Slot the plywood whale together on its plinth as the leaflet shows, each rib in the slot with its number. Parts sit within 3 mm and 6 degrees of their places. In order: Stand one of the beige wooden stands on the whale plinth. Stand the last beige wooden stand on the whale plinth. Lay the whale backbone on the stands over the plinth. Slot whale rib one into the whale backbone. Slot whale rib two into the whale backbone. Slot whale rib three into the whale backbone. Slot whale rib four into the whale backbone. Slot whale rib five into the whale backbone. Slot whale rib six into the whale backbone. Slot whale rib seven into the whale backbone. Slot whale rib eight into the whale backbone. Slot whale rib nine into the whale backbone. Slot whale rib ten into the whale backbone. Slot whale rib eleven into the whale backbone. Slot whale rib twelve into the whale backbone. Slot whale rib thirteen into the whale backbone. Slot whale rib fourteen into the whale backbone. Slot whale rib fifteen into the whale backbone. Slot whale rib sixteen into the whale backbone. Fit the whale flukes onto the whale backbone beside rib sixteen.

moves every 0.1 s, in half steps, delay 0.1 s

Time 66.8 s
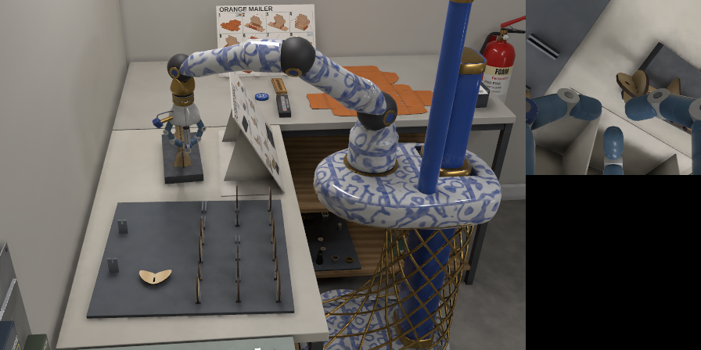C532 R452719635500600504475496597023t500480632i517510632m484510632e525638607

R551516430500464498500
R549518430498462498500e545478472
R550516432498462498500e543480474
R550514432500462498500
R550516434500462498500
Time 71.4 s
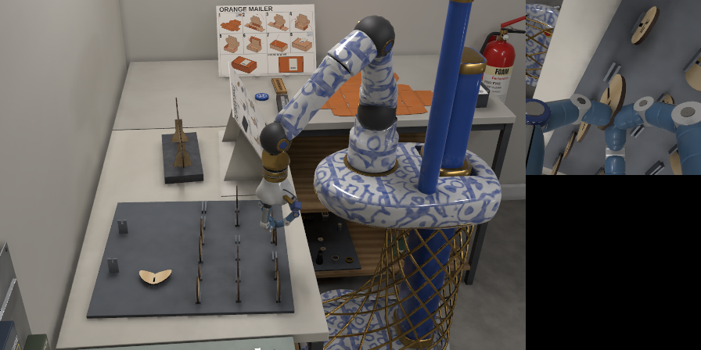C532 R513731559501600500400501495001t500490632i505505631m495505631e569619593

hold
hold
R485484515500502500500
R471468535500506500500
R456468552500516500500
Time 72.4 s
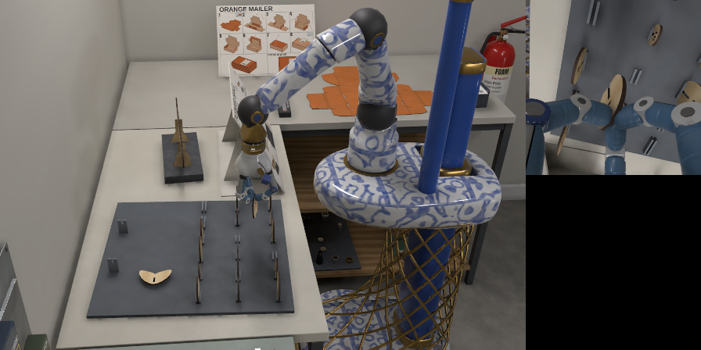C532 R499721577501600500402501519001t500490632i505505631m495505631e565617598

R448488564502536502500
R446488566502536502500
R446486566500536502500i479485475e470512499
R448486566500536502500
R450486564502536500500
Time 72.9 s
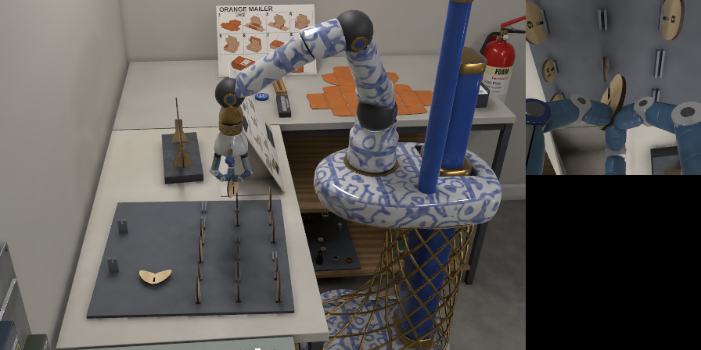C532 R484718595500600501414500552001t500490632i505506631m495506631e557619599

R448484566502536502500
R448482566502536502500
R450480568502536502500
R450482566502536502500
R450480566502536502500
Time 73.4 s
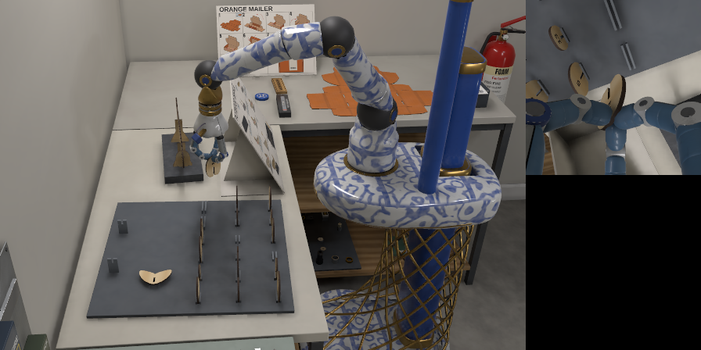C532 R470713613500600502437499577001t500490632i505506631m495506631e546623601

R452480566500536502500
R452480566500536502500
R452480568502534502500e451530518
R451482570502534502500e451532522
R451484570502528502500e449532534
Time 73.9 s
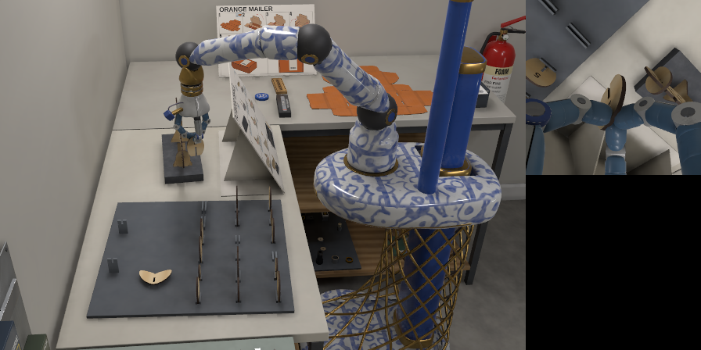C532 R457708632501600503466497594001t500490632i505506631m495506631e533630606

R456490568500518502500e453530540
R464502555
R475514541
R487512522
hold
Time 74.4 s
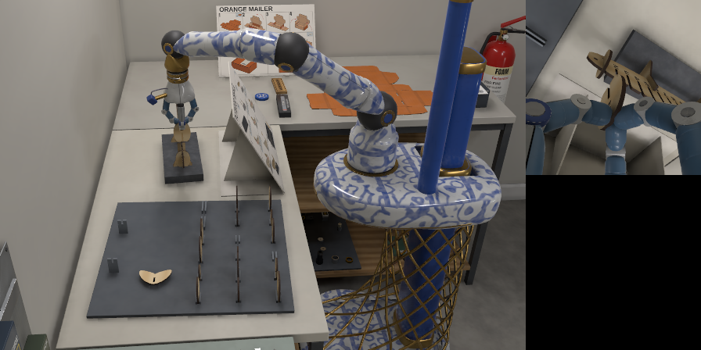C532 R447707647501600503480497598001t500490632i505506631m495506631e521638615

hold
hold
R500510500500502500500
R500518500498504500500
R500522498498504500500
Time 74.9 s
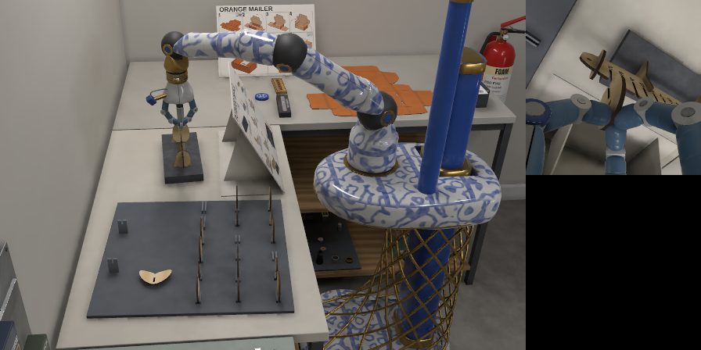C532 R446708649500600503481497598001t500490632i505506631m495506631e521639615

R502522500
R502530500
R500540500t500515488i483488482m517488482
R500548500t500506496i493495495m507495495
R502544500t500499500i500500501m500500501
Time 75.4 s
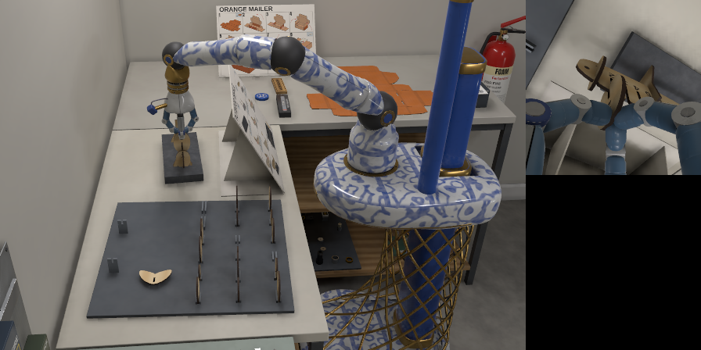C532 R446715649500600502482498598001t500490632i505506631m495506631e520641615

R500530500500500500500t500498500i501501500m499501500
R500516500t500498500i501501500m498501500
R500506502t500498500i502501499m498501499
R500500502t500495499i505502499m496502499
Rt500496500i506502500m495502500
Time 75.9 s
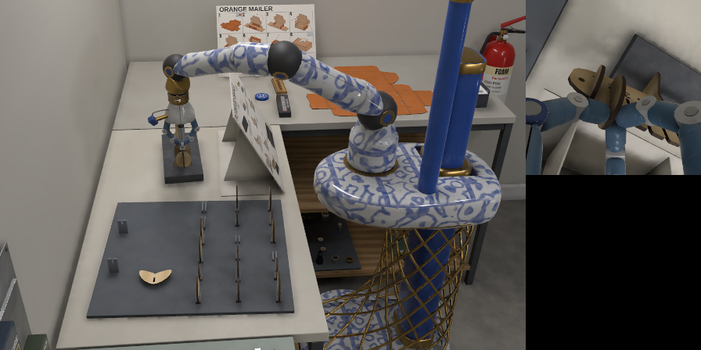C532 R446724649500600502483498598006t500487633i507507632m493507632e518643614

Rt500498500i505501501m495501501
hold
hold
R500486502
R502470496t500498500i503501500m497501500
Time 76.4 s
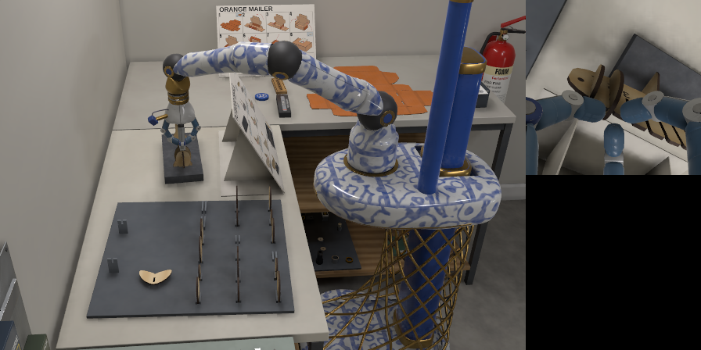C532 R446724649500600502483498598015t500484632i513508632m487508632e518643614

R507458474500496500500t500496500i504502500m496502500
R510452450500488500500
R514466432500478498500e529480467
R519486425500468498500e529484463
R517498423500462498500e529486467
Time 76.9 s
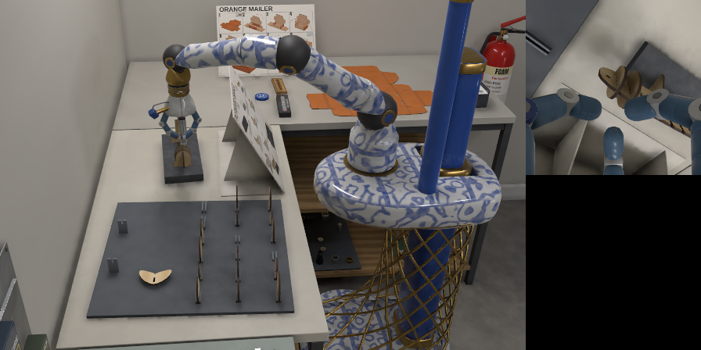C532 R448714640500600502474498596023t500480632i517510632m483510632e523638610

R517502423498462500500e527488473
R517506425498464500500
R517508425500462498500
R517508427500462498500
R517510427498462498500
